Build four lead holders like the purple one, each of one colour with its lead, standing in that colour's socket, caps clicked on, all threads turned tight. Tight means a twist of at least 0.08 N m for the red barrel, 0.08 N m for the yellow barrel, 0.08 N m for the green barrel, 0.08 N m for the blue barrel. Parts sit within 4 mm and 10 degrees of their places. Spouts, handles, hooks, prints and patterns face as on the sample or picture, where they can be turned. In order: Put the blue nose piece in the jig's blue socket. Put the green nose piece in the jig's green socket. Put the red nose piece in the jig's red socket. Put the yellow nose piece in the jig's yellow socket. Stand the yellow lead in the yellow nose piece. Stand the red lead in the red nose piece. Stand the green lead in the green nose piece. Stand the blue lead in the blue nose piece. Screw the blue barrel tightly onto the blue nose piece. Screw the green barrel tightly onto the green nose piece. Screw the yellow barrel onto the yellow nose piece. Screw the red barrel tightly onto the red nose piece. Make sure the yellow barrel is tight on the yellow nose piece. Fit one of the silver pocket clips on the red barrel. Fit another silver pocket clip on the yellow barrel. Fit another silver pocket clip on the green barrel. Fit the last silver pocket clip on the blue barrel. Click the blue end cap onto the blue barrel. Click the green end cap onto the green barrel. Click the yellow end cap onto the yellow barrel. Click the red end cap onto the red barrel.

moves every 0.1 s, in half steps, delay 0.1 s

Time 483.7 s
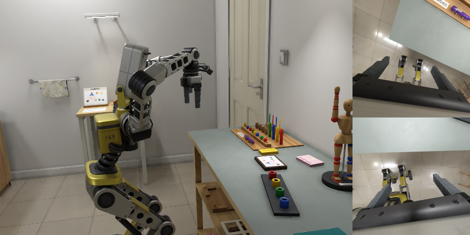C514 R514568574500600500534500406110e467536524 L522573673500600500534500406110e456534696

hold
R500496500 L500496500
R500484500e500484500 L500484500e500484500
R500468500e500466500 L500468500e500466500
R500456500e500456500 L500456500e500456500
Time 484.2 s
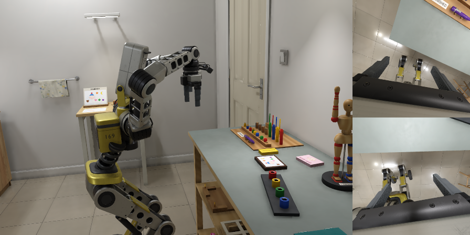C514 R514565574500600500534500406110e467534524 L522571673500600500534500406110e456533696

R500448500e500454503 L500448500e502456496
R500448500e500456503 L500448500e502458496
R500458500e500458500 L500456500e500460500
R500460500e500460500 L500460500e501460502
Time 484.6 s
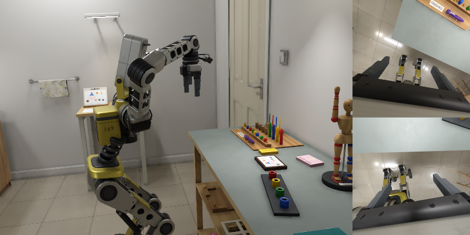C514 R514555573500600500534500406110e467525524 L522560673500600500534500406110e456524696

R500460500e500460500 L500462500e500460500
R500460500e500460500 L500462500e500460500
R500462500e500460500 L500462500e500460500
R500470500e500462497 L500468500e500460503
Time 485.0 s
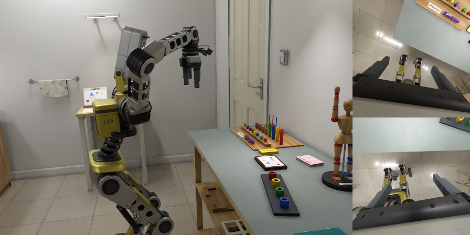C514 R514546574500600500534500406110e467516524 L522551673500600500534500406110e456515696

R500484500e501472494 L500482500e499470506
Le498486504
hold
R500498500
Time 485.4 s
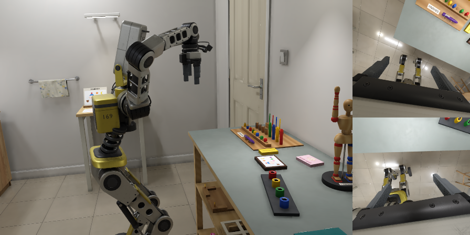C514 R514543574500600500534500406110e467510523 L522548673500600500534500406110e456509696

hold
hold
L500500500
L500504503498498501500
L501512507494498502500
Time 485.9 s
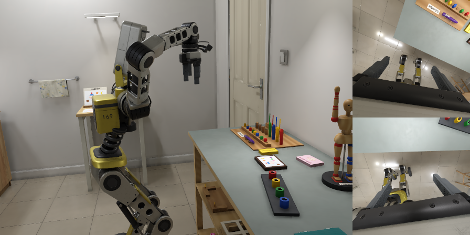C514 R514543574500600500534500406110e467510524 L522548673500600500534500406110e456509696

L502520512490496503500
L501528517485494504500
R500500500 L501536520481490505500e506526545
L501544523478488508500e506536555
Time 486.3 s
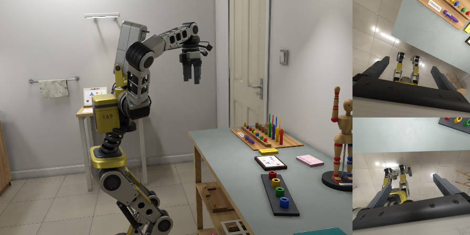C514 R514543573500600500534500406110e467510524 L522553676497600491538493408110e456511701

L499550527475486510500e504540559
L496556529472484510500e500546562
L490562532469482513500e493554568
L485568533467478514500e489562571
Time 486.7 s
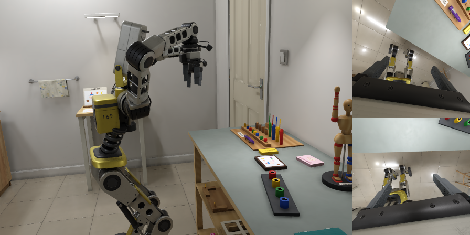C514 R514543573500600500534500406110e467510524 L522565682492595471549478416110e457520713

L483572532466474515500e482568572
L478576533464472516500e473574571
L472578536463468518500e463576569
L465580536462466520500e451582566
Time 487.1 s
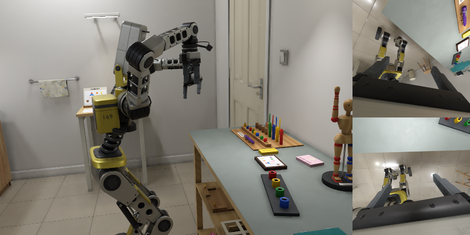C514 R514543574500600500534500406110e467510524 L517581689490583445568465435110e453534729

L457580536462464523500e441586561
L448582535463460528500e428586554
L436584532463458533500e420584545
L420586529458458540500e410580535
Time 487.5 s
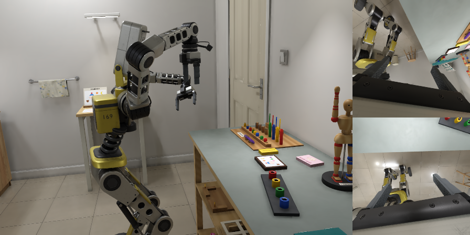C514 R514543574500600500534500406110e467510524 L507599697496562422589467468110e440553742

L409582525454460545500e407572525
L403574520455462550500e406558512
L398564514455462552500e407548504
L398552511454464551500
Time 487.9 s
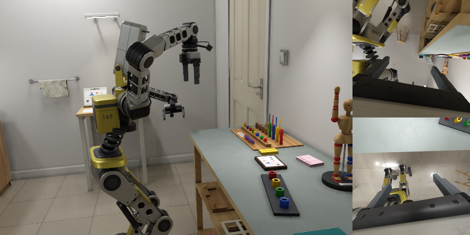C514 R514543574500600500534500406110e467510524 L487616702506533406600496505110e420568748

L399542513457464548500
L403532515460464549500
L409524515463464546500
L415516516465464542500
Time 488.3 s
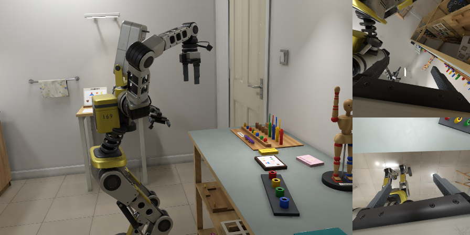C514 R514543574500600500534500406110e467510524 L466624705526507404589538527110e401572747

L420510516468466539500
Re498500501 L426506520474468537500e444470479
L433502519477468535500e455466480
L440498518480470532500e464462481
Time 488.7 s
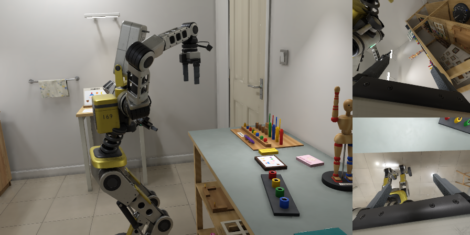C514 R514543574500600500534500406110e467510524 L449626709550498413564568535110e386568742

L447496518483474527500e470464483
L453494518486476524500e476466483
L459494516488478520500e479466484
L467494514491482518500e488474489
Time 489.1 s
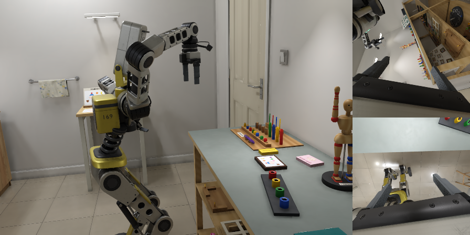C514 R514543574500600500534500406110e466510524 L437625713567500426542583537110e379560738

L475494510493486514500
L481496508495490509500
L488498505497494505500
L494498502
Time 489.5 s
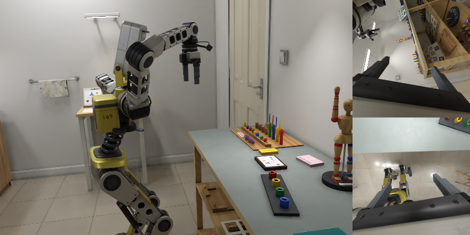C514 R514543574500600500534500406110e466510524 L432624715574503433530588536110e377554736

hold
L500500500
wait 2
L495504504503498503500
L474520516509494514500
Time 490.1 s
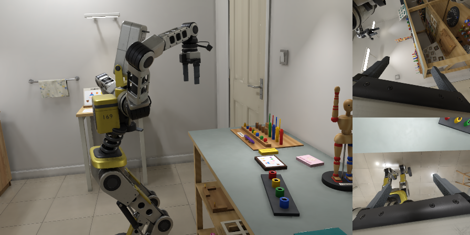C514 R514543574500600500534500406110e466510524 L432624715574503433529588536110e376554736

L431544539518484534500
L371562564528474557500
L310558584538468578500e491428466
L253530594545468593500e498414460
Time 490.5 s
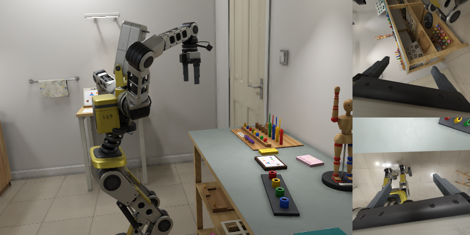C514 R514543574500600500534500406110e466510524 L411634726576537447495585552110e374548732

L215482591548468600500e508406452
L204428577547472601500e518406449
L230384559542478595500e527416454
L285366537535484580500e531430462
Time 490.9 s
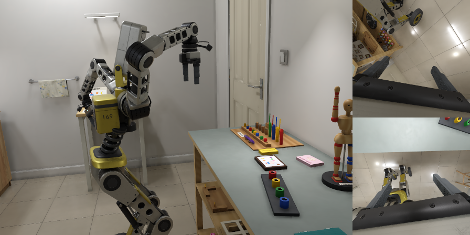C514 R514543574500600500534500406110e466510524 L351626744534593484434536566110e375529723

L354386521524490558500
L425434510513494531500
L474478503
L496498501500500503500
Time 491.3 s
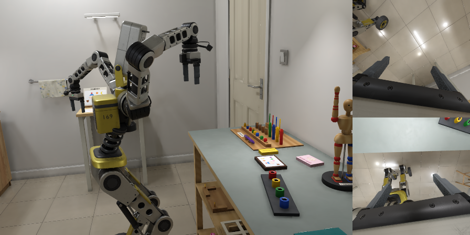C514 R514543573500600500534500406110e466510524 L325606748501600500423500564110e380518716

hold
hold
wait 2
L500500500 B500500498
B501500494
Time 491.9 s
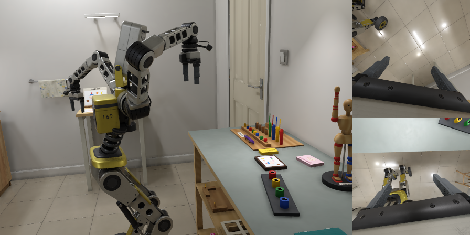C514 R514543574500600500534500406110e466510524 L325606748500600500423500564110e380518716

B502500488
B503500483
B504500477
L501500502 B504500472
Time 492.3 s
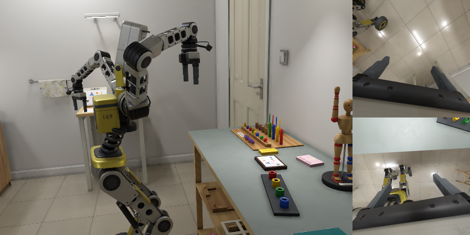C514 R513543571500600500531500405110e464510523 L330606751500600500425500566110e384518718

B505500467
R499500498 B506500462
B507500457
B508499453
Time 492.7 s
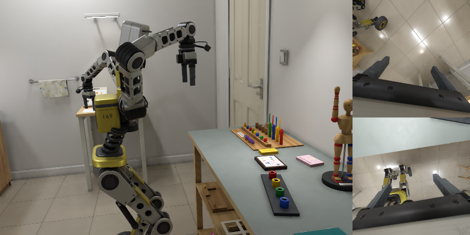C514 R510543563500600500522500402110e457510520 L345606760500600500432500573110e397518722

L501500502 B508499449
B509500444
B509500440
B510499436
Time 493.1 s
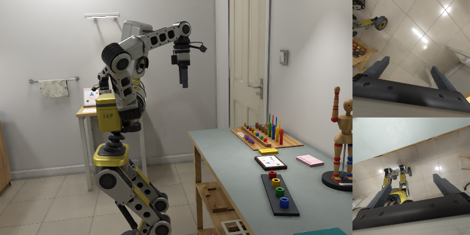C514 R504543551500600500506500400110e445510516 L372606772500600500444500583110e417518726

B511499433
L502498499 B512499430
R500500500 B512499427
B512499424
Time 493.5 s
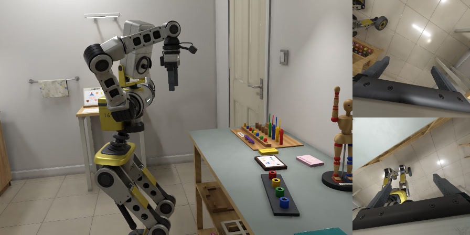C514 R494543537500600500486500401110e428510515 L409606780500600500462500593110e443518726

B512499421
B512499419
B513499418
B513499417
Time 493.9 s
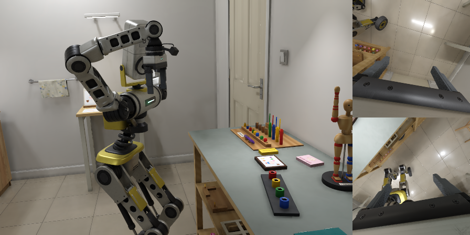C514 R478543524500600500463500407110e409510518 L453606780500600500485500599110e474518719

B514499415
B514499414
B514499414
B513499414
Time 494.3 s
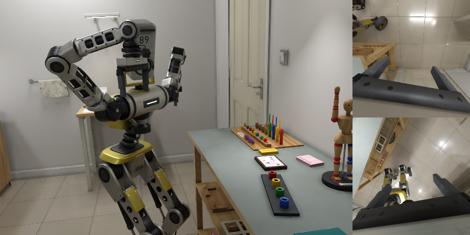C514 R458543514500600500440500420110e390510526 L499606768500600500511500599110e504518704

L500500500 B513499414
B513499415
B514499416
B513499417
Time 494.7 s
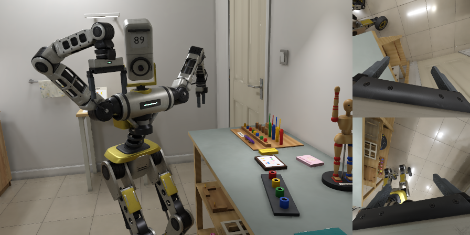C514 R436543510500600500422500438110e373510539 L542606744500600500536500593110e529518682

B513499418
B513499420
B512499423
B512499425
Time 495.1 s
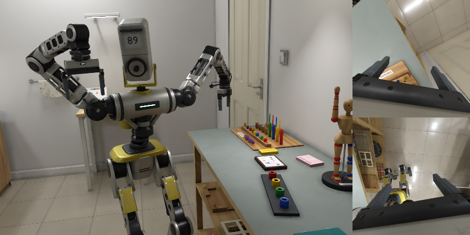C514 R414543511500600500409500459110e361510555 L575606712500600500558500581110e548518654

B511499428
B511500431
B510500435
B510500438
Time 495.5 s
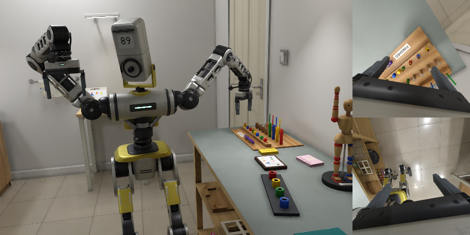C514 R396543517500600500402500480110e354510571 L597606678500600500575500567110e558518627

L498500501 B509499442
B509499446
B508499451
B507500455
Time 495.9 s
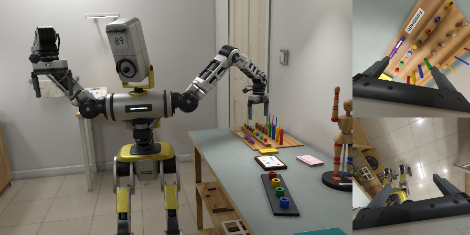C514 R383543524500600500400500498110e351510585 L609606647500600500585500552110e561518604

B506500460
B506500465
L500500503 B505500470
B504500475
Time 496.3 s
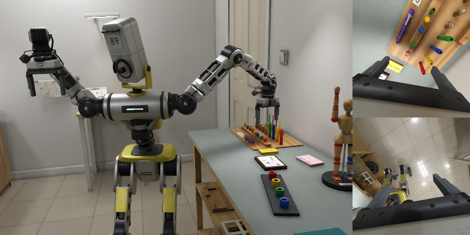C514 R374543531500600500401500510110e350510595 L614606624500600500591500541110e561518588

R502500499 B503500480
B502500485
B501500491
hold
